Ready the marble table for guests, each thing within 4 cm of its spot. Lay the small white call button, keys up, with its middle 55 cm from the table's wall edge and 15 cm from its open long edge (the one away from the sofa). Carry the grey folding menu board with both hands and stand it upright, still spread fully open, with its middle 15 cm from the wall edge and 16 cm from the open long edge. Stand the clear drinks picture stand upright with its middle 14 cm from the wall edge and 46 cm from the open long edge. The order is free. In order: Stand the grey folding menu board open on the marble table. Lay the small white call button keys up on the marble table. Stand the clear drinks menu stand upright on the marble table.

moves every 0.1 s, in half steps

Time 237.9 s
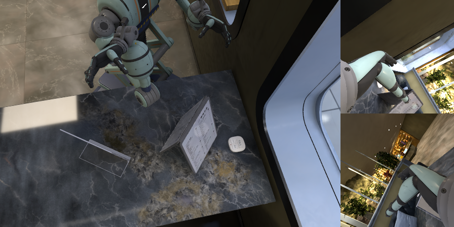C566 R453686370529485405404500471096t515488623i521606624m504606625r487607622e475771400 L549730443476491403403498524096t515512623i521394624m504394625r487393622e539804540

R497498502 L497498502
R497494502 L497494502
R497482502e496502508 L498482501e503482500
R497466502e496486508 L497466500e501466502
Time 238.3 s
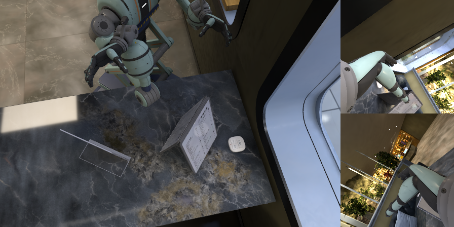C566 R453684370529485405404500471096t515488623i521606624m504606625r487607622e475769400 L549727443476491403403498524096t515512623i521394624m504394625r487393622e539802540

R497454502e497472507 L496452501e503454500
R495446503e501464504 L496446501e507452495
R497448502e501466504 L497450502e505454497
R498456501e497476507 L498458501e502458503
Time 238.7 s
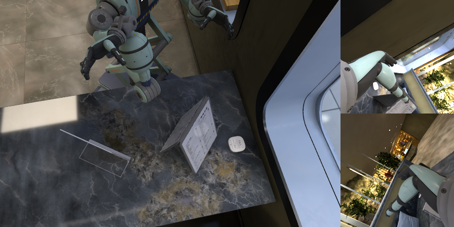C566 R453673370529485405404500471096t515488623i521606624m504606625r487607622e476758399 L549716443476491403403498524096t515512623i521394624m504394625r487393622e540792539

R497460502e496480508 L498460501e502458503
R495458503e496480508 L496460501e502458503
R497458502e496480508 L496458501e502460503
R497458502e496478508 L497458502e501458502
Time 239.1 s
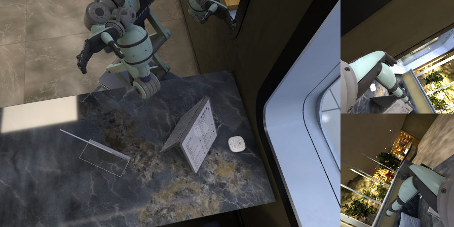C566 R453665370529485405404500471096t515488623i521606624m504606625r487607622e476749399 L549709443476491403403498524096t515512623i521394624m504394625r487393622e540783539

R497466502e492486510 L497466502e497464507
R497478502e489500512 L496478501e494472512
hold
hold
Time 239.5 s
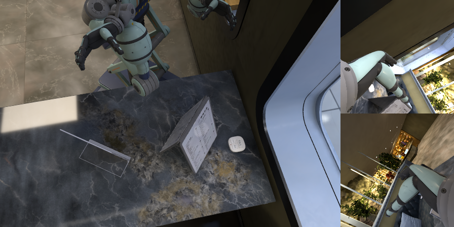C566 R453660370529485405404500471096t515488623i521606624m504606625r487607622e475745400 L549704443476491403403498524096t515512623i521394624m504394625r487393622e539777540

L498500501
hold
hold
R515502494494494502500t500503501i500497501m500497500r500497500 L492502496502500499500t500497501i500503501m500503500r500503500
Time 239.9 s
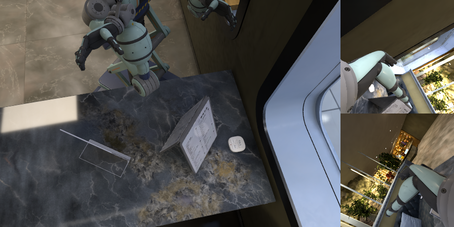C566 R453660370529485405404500471096t515488623i521606624m504606625r487607622e475745400 L549704443476491403403498524096t515512623i521394624m504394625r487393622e539778540

R542510483488486504500t500506501i500494501m500493500r500493500 L490510490502502496500t500494501i500506501m500507500r500507500
R567520473483480504500t500509501i500491501m500491500r500491500 L487518482504504495500t500491501i500509501m500509500r500509500
R584524466480474507500t500510500i500490500m500490500r500490500 L484524477507504495500t500490500i500510500m500510500r500510500
R590528461479472508500t500510500i500490500m500489500r500490500 L483526475508504494500t500490500i500510500m500511500r500510500
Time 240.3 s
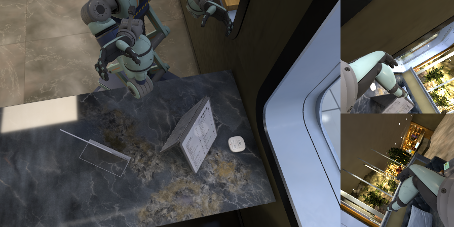C566 R468664364543476413410492458083t515498624i521595626m504597625r488597622e468760405 L547708440474494404403500526083t515502624i521405626m504403625r488403622e537779540

R587530461479470508500t500511500i500490500m500489500r500489500 L483526475507504493500t500489500i500510500m500511500r500511500
R588530458477470509500t500511500i500490500m500489500r500489500 L483526475505504494500t500489500i500510500m500511500r500511500
R585528458478470510500t500511500i500490500m500489500r500489500 L483526475507504495500t500489500i500510500m500511500r500511500
R585530458481470511500t500511500i500489500m500489500r500490500 L483526475508504494500t500489500i500511500m500511500r500511500
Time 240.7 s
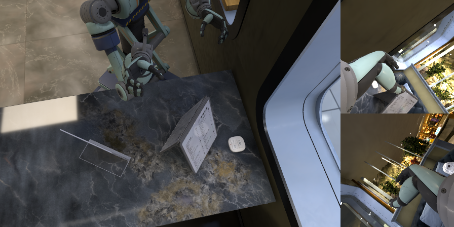C566 R491671354565466432424475440053t515513624i521581626m504581625r488581622e452772408 L543715433471501404404503529053t515487624i521419626m504420625r488419622e536780540

R581530458481470511500t500504500i500498500m500499500r500495500 L484526474507504493500t500496500i500502500m500501500r500505500e510494500
R577532456481468511500t501518497i500490499m500495499r500496500 L486526476507504493500t501482497i500510499m500505499r500504500
R574532456482468513500t500499500i500497500m500497500 L487526475508504494500t500501500i500503500m500503500
R570532454484470516500t500500501r500498500 L486526473507504495500t499500500r500502500
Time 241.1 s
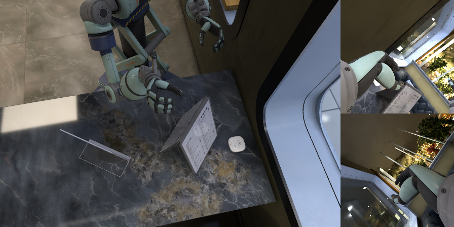C566 R510679344582465455443460428037t515522624i521573625m504575625r488576622e440774405 L540722427468508406406506533037t515478624i521427625m504425625r488424622e536779539

R567532453485470518500t499495501 L486526473507504495500t499505501e519486496
R563530454484470519500 L486524473508504494500e533476502
R557530456487470519500e473454451 L492524474508504494500e525480494
R550532456488472521500e463438440 L495524472507502495500e514486488
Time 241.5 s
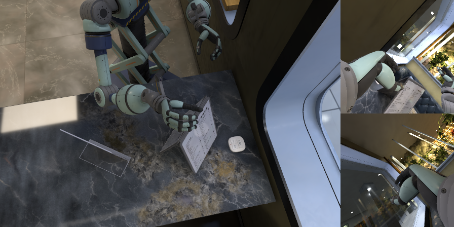C566 R525687335594474479467445423040t515519624i521574626m504575625r488575622e431767396 L538728421466515407407508536040t515481624i521426626m504426625r488425622e539777538

R538534454490472524500e469430441 L495522469508502497500e510490483
R530534455494474526500e475426447 L501518470508502497500e508488480
R524536457495476528500e484424453 L508518473506500498500e509488482
R514534461496476529500 L516514474503498498500
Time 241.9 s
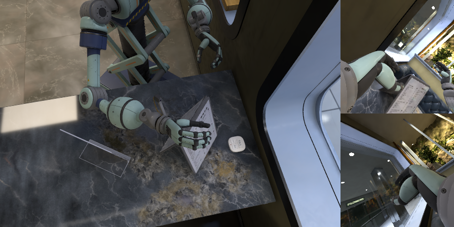C566 R532696326599490497492439421040t515519624i521574626m504575625r488575622e420752385 L539733415465519408407508537040t515481624i521426626m504426625r488425622e540775534

R505534462497478531500 L522510475503498498500
R492536464500480532500e499432471 L523510474
R483538468501482533500e505444479 L526510474500498497500
R476542473504484534500 L524512476499498496500
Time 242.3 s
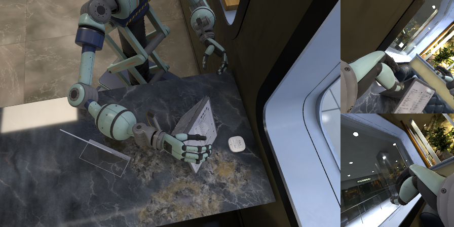C566 R531708318597517515522441422040t515519624i521574626m504575625r488575622e414737379 L546736408467521408407509535040t515481624i521426626m504426625r488425622e541773531

R470540477507486534500 L523516477499500496500
R464540484507488534500 L517518476498500494500
R458540485507490534500 L513520474500502493500
R454544490508490536500 L509522472501502492500
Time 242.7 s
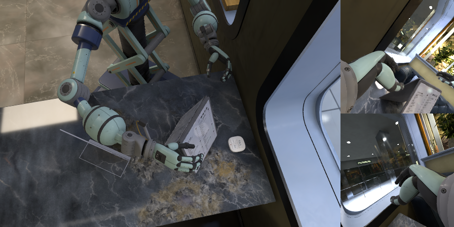C566 R525717315590537524541453422040t515519624i521574626m504575625r488575622e409726377 L549740403467522408408513536040t515481624i521426626m504426625r488425622e541772529

R452544497509490538500 L508524473500502493500
R451544503511492536500 L506526474500504493500
R447546505511494536500 L503526473500504490500
R451548510511492534500 L501526473500504490500
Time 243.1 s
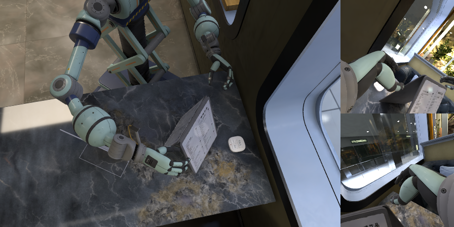C566 R512730315572560535557476422040t515519624i521574626m504575625r488575622e405720377 L551747395466525409410520539040t515481624i521426626m504426625r488425622e541771526

R451550514511492534500 L499528474501504492500
R455552519512492535500 L499528474501504492500
R461556527514492534500 L499528474501504492500
R468560535516492533500 L497526475501504492500e509480474
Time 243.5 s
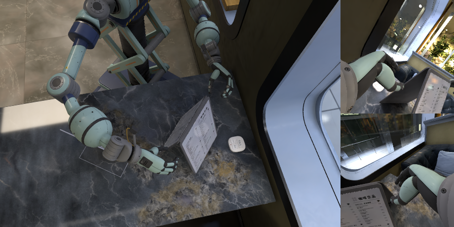C566 R503743320553572546565500424040t515519624i521574626m504575625r488575622e403717377 L552753389465528410413525542040t515481624i521426626m504426625r488425622e540770523

R475560537515494531500 L496524476501504492500
R485550535512494524500 L496520483500504493500
R492534527508494514500e534506493 L496514491501502494500
R497518517503496508500 L497506495
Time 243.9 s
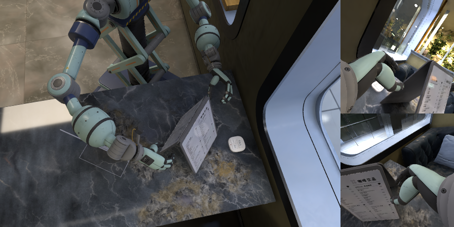C566 R500752326540575553567516427040t515519624i521574626m504575625r488575622e403718377 L551757386465530411415529544040t515481624i521426626m504426625r488425622e540769520

hold
hold
hold
hold
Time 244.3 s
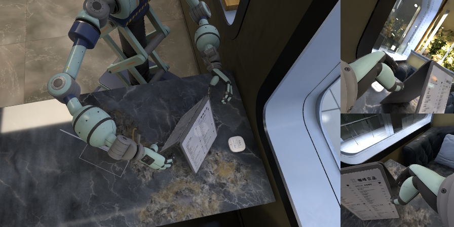C566 R500753327539575554567517428040t515519624i521574626m504575625r488575622e403717377 L551757385465530411415529544040t515481624i521426626m504426625r488425622e540768520

hold
R495496503 L493498505
hold
hold
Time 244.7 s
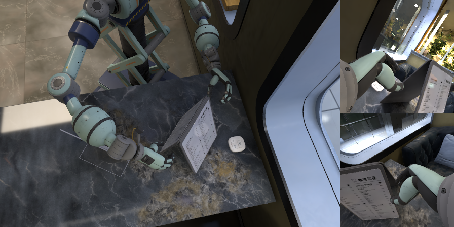C566 R500753327539575554567517428040t515519624i521574626m504575625r488575622e403717377 L551757386465530411415529544040t515481624i521426626m504426625r488425622e540769520

hold
R504504512t500504500i500496500m500496500r500496500 L490498485t500496500i500504500m500504500r500504500
R510508525t500505500i500494500m500495500r500495500 L485500469t500495500i500506500m500505500r500505500
R513512532t500505500i500494500m500495500r500495500 L480502458t500495500i500506500m500505500r500505500
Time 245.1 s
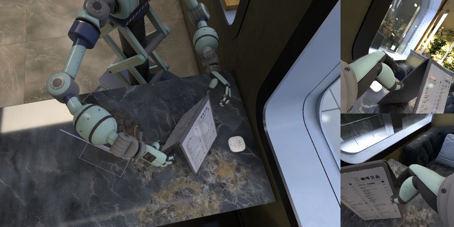C566 R502754330539575553567517428032t515523624i521570626m504571625r488571622e402717377 L549758381465530411415529544032t515477624i521430626m504430625r488429622e538768517

R516512533t500504500i500494500m500495500r500495500 L476502451t500496500i500506500m500505500r500505500e492468442
R518512536t500504500i500494500m500495500r500495500 L475502447t500496500i500506500m500505500r500505500e496460442
R518514536t500504500i500494500m500495500r500495500 L478502452500500500500t500496500i500506500m500505500r500505500e492460442
R513512530t500504500i500494500m500495500r500495500 L481502462t500496500i500506500m500505500r500505500e490464451
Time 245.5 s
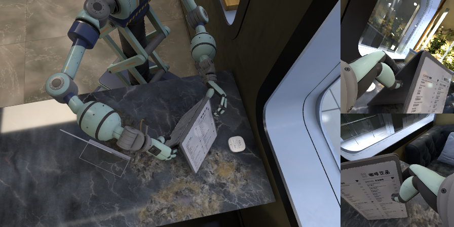C566 R506757337539575553567517428021t515527624i521562626m504565625r488566622e401718378 L545759369464530411415529544021t515473624i521438626m504436625r488435622e535763506

R508506521t500504500i500494500m500495500r500499500 L486498473t500496500i500506500m500505500r500505500e491468460
R502502513t500504500i500494500m500495500r500501500 L492500489t500496500i500506500m500505500r500505500e494478475
Rt500504500i500494500m500495500 Lt500496500i500506500m500505500r500505500
Rt500505500i500499500m500495500 L498498504t500495500i500507500m500505500r500505500
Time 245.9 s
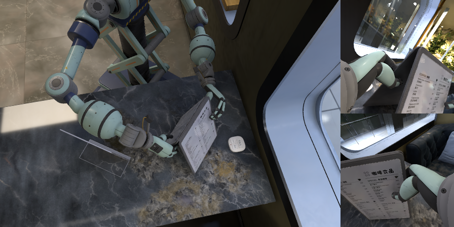C566 R507758339539575554567517428010t515532624i521556626m504559626r488566622e400718378 L543759367465530411415529544009t515468624i521445626m504442625r488441622e534760503

Rt500505500i500501499m500494500 Lt500495500m500505500r500505500
Rt500505500m500497499 Lt500495500i500504499m500505500r500505500
Rt500505500m500500499 Lt500501500m500505500r500505500
Rt500503500 Lt501490497i499509497m500502499r500507500
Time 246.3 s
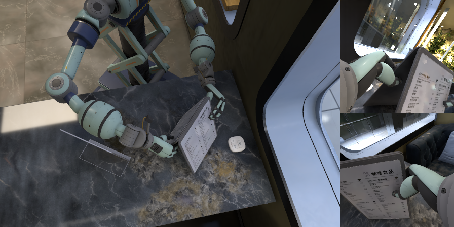C566 R507758339539575554567517428005t515537625i521557625m504557626r488566622e400718378 L543759367465530411415529544003t515466625i521448626m504447626r487447622e534760503

Rt501509496i500495498m500495498r500498499 Lt502479492i499515494m500504497r500505499
Rt502518492i499489496m500490496r500496499 Lt503471487i498518492m500505496r501505498
Rt503525488i499485494m501487495r500496499 Lr501506497
Ri499487495r500497499 Lt503470487i495518492m501506498
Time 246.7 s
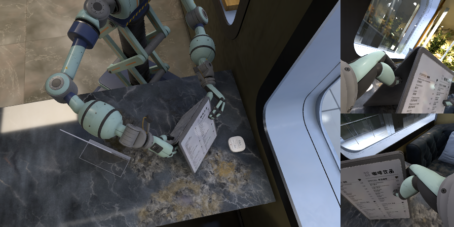C566 R508758339539575554567517428000t515540623i521554624m504556626r488562621e400718378 L543759367465530411415529544000t515464624i522450626m504448624r487449622e534760503

Rr500498499
Rr500498500 L498496504
R496496501t503523489r500499500 Lt503471487m500505497
Rr500499500
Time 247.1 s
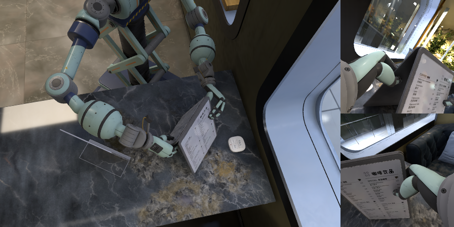C566 R507758339539575554567517428000t515540623i521554624m505556626r488561621e400718378 L543759367465530411415529544000t515465624i523451625m505449624r487449622e534760503

R496498501500502500500 L498496504
Rm500488494r500498500
hold
R497486502 L501484504
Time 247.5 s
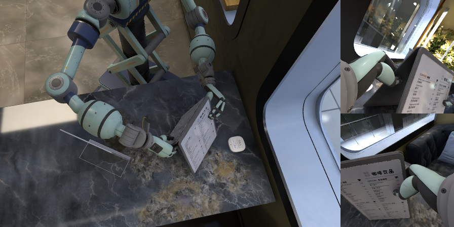C566 R507758339539575553567517427000t515540623i521554624m504556626r487561621e400718378 L543759367464530411415529544000t515465624i523451625m505449624r487449622e534760503

R497464502501500502500r500497499 L501464504499500498500e520470491
R508454514502494503500 L507454524498494497500m500504498e535472508
R528462537502486503500 L519460555498484497500e544488535
R548476554502478503500 L528474583498478497500e544506557
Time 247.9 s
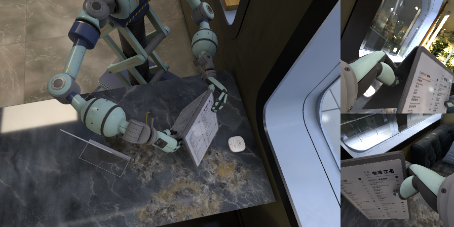C566 R512751344533575557572520433000t515540623i521554624m504556626r487560621e403717377 L547751374472529409412531537000t516465624i523451625m504450624r487450622e541758507

R560488561500474503500 L532486595498474497500e530524564
R565494565498474501500 L533494599499472498500
R564498567500474500500 L528498600500472500500
R565498569502472499500e598512497 L528496600499472498500e502532562
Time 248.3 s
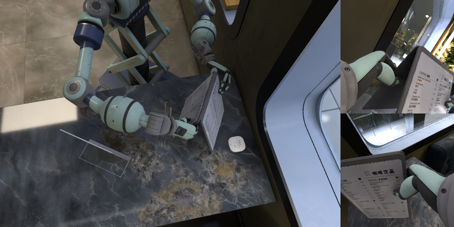C566 R525750356522575562582520447000t515540623i521554624m504556626r487560621e416720375 L554751392489529405407531521000t516465624i523451625m504450624r487450622e545765522

R568496572500472500500t503522490r501497499 L528496600499472498500e502526559
R569494574500472500500 L528496600499472498500t503470487m500503499r501506497e492532555
R568498577500474500500 L527498598500472497500e485534552
R567498575500474500500 L525496595500472497500e488524550
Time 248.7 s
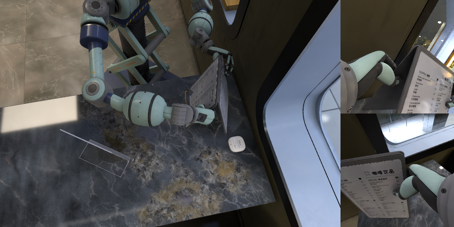C566 R540750372508575566591521465000t515540623i521554624m504556626r488560621e433721375 L561751413509529405405532501000t516465624i523451625m504450625r487450622e544773536

R567496575498474501500 L522496592499474498500e493516549
R567498578498476501500 L524498590500474500500e494514548
R563502576500476500500 L523502586500476500500e494512543
R547514560500482500500 L517514566499482498500e491512536
